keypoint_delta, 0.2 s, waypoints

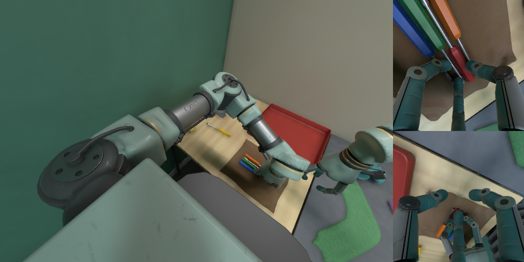R 433 487 170, 0 100 0, -75 0 -66, 40, tips 0 -28 147, 24 14 147, -24 14 146. L 307 565 217, 22 95 23, 64 -32 70, 27, tips 0 22 146, 19 -11 147, -18 -10 146. Base. Camera 593, 0 77 64, 100 0 0

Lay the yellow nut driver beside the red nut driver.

R500500500504500503497500497t500500500i500500500m499501501 L499492499505498506495503495t500504500i504498499m496498500 B500500500
